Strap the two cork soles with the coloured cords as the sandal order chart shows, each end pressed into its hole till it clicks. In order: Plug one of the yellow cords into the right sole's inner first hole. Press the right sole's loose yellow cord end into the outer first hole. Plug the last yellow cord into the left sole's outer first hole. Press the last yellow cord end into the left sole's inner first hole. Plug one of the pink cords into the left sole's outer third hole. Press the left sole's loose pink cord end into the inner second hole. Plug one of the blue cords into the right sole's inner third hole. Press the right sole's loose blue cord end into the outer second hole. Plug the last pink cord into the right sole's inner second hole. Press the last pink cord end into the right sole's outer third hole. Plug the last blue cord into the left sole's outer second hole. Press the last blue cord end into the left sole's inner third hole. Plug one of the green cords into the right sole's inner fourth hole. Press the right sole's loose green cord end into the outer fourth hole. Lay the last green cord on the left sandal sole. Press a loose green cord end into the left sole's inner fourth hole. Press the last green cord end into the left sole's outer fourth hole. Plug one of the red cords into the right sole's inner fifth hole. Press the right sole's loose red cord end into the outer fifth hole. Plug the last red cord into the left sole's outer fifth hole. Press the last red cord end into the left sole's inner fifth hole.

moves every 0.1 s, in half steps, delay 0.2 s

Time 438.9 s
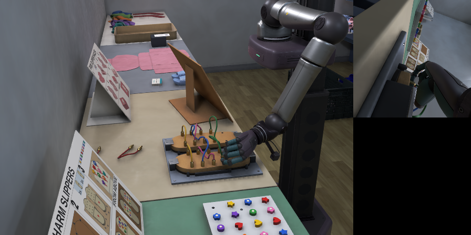C525 R527662512406534507487486402001t518533607i520554609m506545563r490543556l478542551e614565540

R504502501
R506502501
R506502501t503509495i503488493
R506502501t503511494i503486491
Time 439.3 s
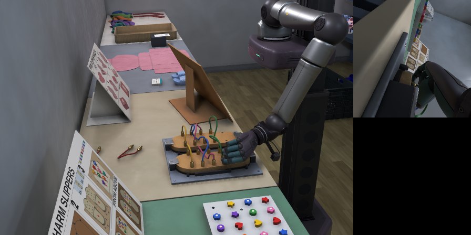C525 R527662513406534507487486402001t517533607i519554609m506545563r490543556l478542551e615566540

R506502501t503513493i503485490
R506504501t503515492i504483489
R506504501t503516490i504482487
R503504505t503517490
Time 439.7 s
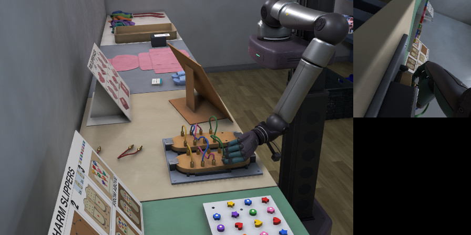C525 R528663513406534507487486402001t518534607i519554609m506545563r490543556l478542551e615566540

R501504506
R501506506
hold
R503506505
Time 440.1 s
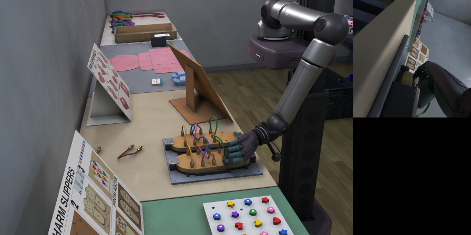C525 R528663513406534507487486402000t517534607i519554609m506545563r490543556l478542551e615566540

hold
hold
Rt504518489i505479485
R501502504t504519489i505479484
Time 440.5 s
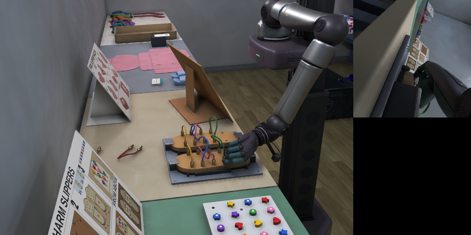C525 R528663513406534507487486402000t517534606i519554609m506545563r490543556l478542551e615567540

R501504504
hold
R501506504
R501508504
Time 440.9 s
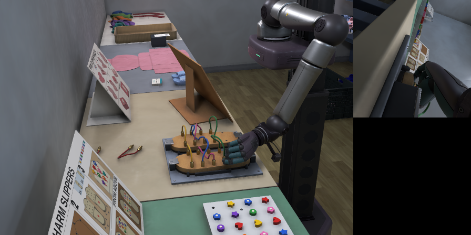C525 R528663513406534507487486402000t518534606i519554609m506545563r490543556l478542551e615566540

hold
hold
R501504504
R502502502t503515492i504483488
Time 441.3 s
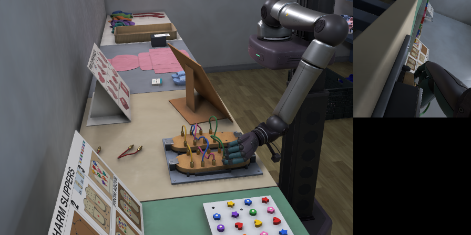C525 R528663513406534507487486402000t517534606i519554609m506545563r490543556l478542551e615567540

R500500502t501505498i501494497
R500498502t500499500i500501500
R500490502t500497500i500503500
R498482502t500495500i499504500
R497474503t500493501i499508498m500499505r500498504l501499504
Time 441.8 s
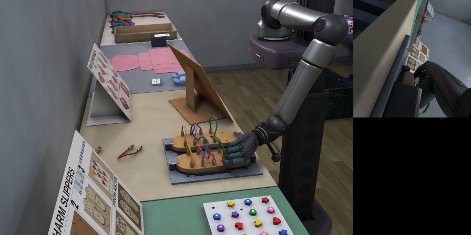C525 R528663513406534507487486402003t517532607i518556610m506545563r490543556l478542551e615566540

R497472503t500496500m500499506r500499504l500499503
R500480502t500502499i500504498m500500506r500498507l501498506
Rt500505499i500500499m500500506r500499504l500499503
Ri500499500m500500505r500500504l500500503
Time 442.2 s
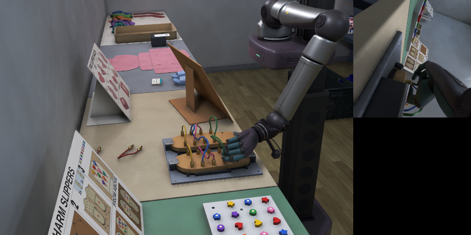C525 R527659513406534507487486402012t517527607i518564608m506544568r490542560l478540554e615563540

Rt500505500i500495500m500499504r500499504l501499503
hold
Ri500495500
Rt500502500i500495500l500500501
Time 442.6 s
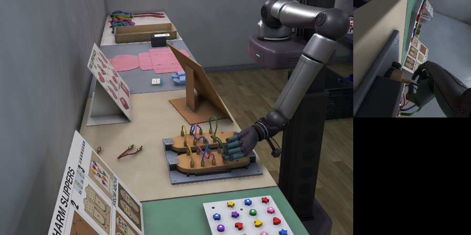C525 R527659513406534507487486402003t517533607i518560608m506543574r490540566l479539559e615562540

Rt500502500i500495500
Rt500502500i500495500
R500498502t500497500i501495500
Ri501495500
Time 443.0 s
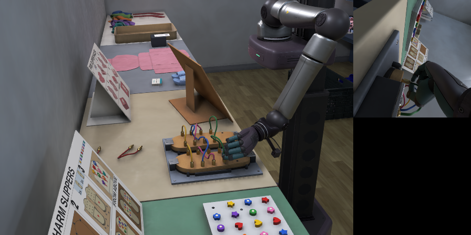C525 R528659513406534507487486402000t517535607i519555608m506543574r490540566l479539560e615562540

Ri501495499
Rt500499500i500497499
Rt501508496i501493495m500501499r500501499l500501499
R502502502t502516492i503487490m500500497r500500497l501500497e508506502
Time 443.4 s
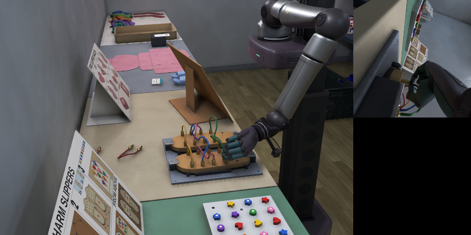C525 R527659513406534507487486402000t517533607i520550608m506543574r490540566l479539560e615562540

R502504502t503521488i504483486
R502506502t502520488m500500497r500500497l501501497
R502508502t502518490i503484489m500500497r500500497l501501497
R502510502t503520489i504483487m500500497
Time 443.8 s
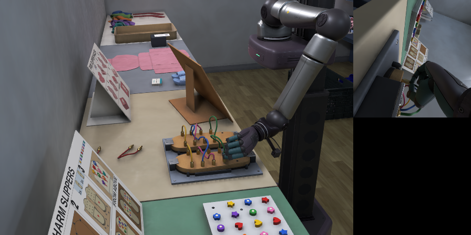C525 R528659513406534507487486402000t518536606i520549607m507543571r490540564l479539557e616563540

R502510502t503520488m500500497r500500497l500500498
R501512504i504482486m500500497l500500498
R503514505m500500497r500501497l500500498
R503516505m500500497r500501497l500501498
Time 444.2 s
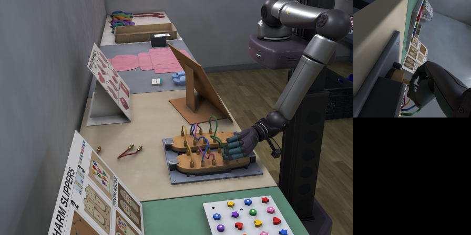C525 R528659513406534507487486402000t517536606i519550607m507543567r490540560l479540554e616563540

R503518505
R501518504m500501498r500501498l500501499
Rr500501499l500501499
Rm500501499
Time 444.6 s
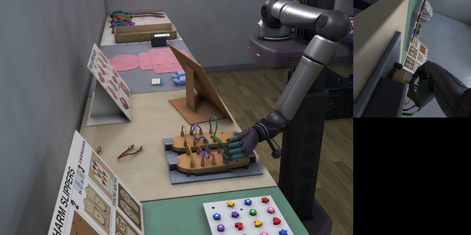C525 R528660513406533507487485402000t517537606i519550607m507544564r490541557l478541552e616564540

Rr500501499
hold
Rr499501499
R502510502
R498498502t503520487
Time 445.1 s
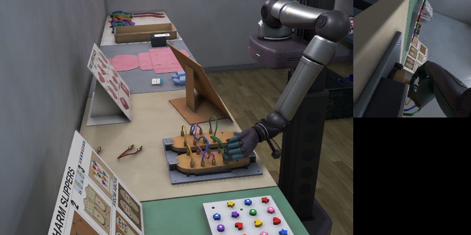C525 R528660513406534507487485402000t517537606i519550607m507545563r490542556l478542551e616564540

R498490500505500497500t503518489i504484487m500500501r500500501l500500501
R496488499512500494500t502510495i502494494m500498503r500500503l501498502
R496490501516500491500t500500499i499507499m499500506r501498508l500499504
R498492502521500490500t500496500i498511500m499499506r500499506l500498505
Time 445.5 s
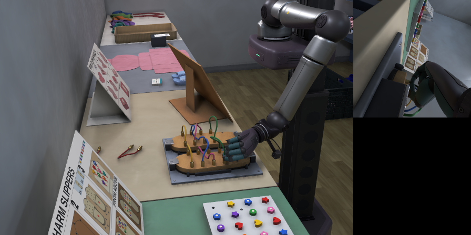C525 R528660513406534507487487402000t517537606i519550607m507545563r490543556l478542551e616563540

R500492500516500491500i498511501m500500505l500499504
R502496500512500494500t500495501i499508501m500500502r500500502l500500502
Rt500498500i500502500m500500502r500500502l501500502
R500500502m500500502r500500502
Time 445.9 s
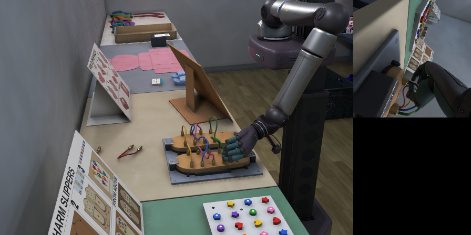C525 R527659513408538512487498401004t518533606i518561608m506543570r490541563l478539557e614556540

Rt500505500i501495500m500500504r500499502l501499503
Ri500495500
Ri500495500
Ri500495500
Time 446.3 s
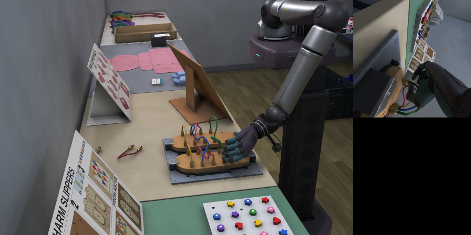C525 R527659513409539512487500401003t518534606i518560608m506543573r490541566l479539559e614556540

Ri501495500
Rt500496500i501495500
Ri501495500
Ri501495499
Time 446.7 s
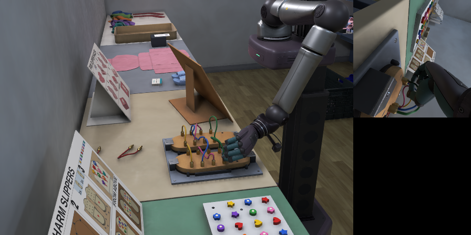C525 R527659513409539512487500401000t518536606i519555608m506543574r490540566l479539560e614556540

Ri501495498
Rt500504498m500500499l500500499
Rt501512494i502490493m500500497r500500497l500501498
Rt502519490i503484488l501500497
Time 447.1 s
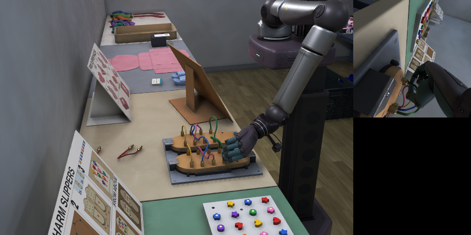C525 R527659512409539512487500401000t518533606i520551608m506544574r490540566l479539560e614556540

Rt502520489i504483486m500500497r500500497l501501497
R502502502i504483486m500500497r500500497
R502504502t502520488m500500497r500500497l501500498
R502506502i504483486m500500497r500500497l500500498
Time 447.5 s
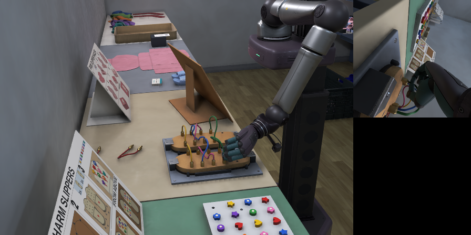C525 R527659513409539512487500401000t518536606i520549607m506544571r490540563l479539557e614556540

R501508504m500500497r500500497l500500498
R501508504m500500497l500500498
R501510504i504482486m500500497r500501497l500501498
R501510504m500500497l500501498
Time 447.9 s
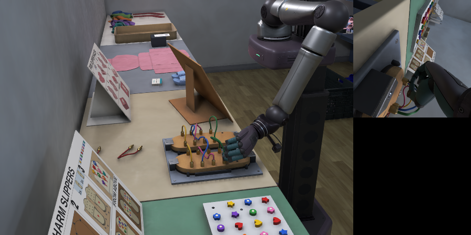C525 R527660513409539512487500401000t518536606i520550607m506544567r490540559l479540554e614557540

R503512505
R503516505m500501498r500501499l500501499
Rl500501499
Rr499501499
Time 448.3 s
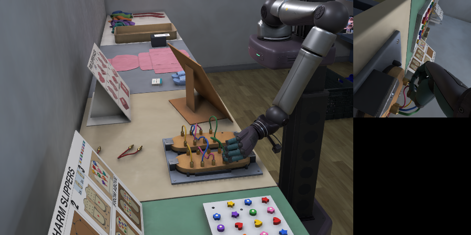C525 R528660513408538512487499401000t518537606i520550607m507544564r490541557l478541552e614557540

Rr499501499
Rr499502499
hold
hold
